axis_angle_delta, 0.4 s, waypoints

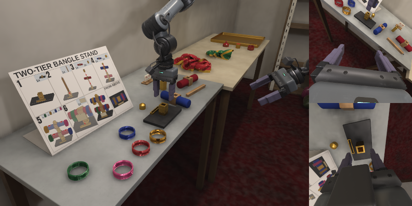R 595 -150 105, 0 0 -100, -20 98 0, 58. L 403 158 146, 45 -68 -58, -77 -62 15, 94. Base. Camera 1274 396 532, -66 -58 -47, -66 75 1

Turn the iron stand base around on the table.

right position: 0.0 0.0 -0.7; rotation: 0.58 -0.20 0.79 0.8
left position: 0.0 0.0 -0.7
base: 0.0 0.0 0.0
